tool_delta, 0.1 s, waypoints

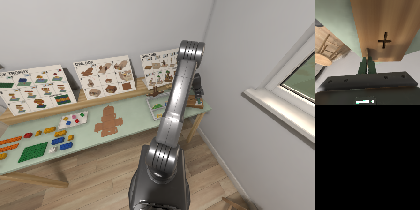R 360 646 639, 36 92 -15, 19 8 98, 5. Base. Camera 711, 0 73 68, 100 0 0

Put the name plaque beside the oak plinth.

R501499502496501502495 B500501500
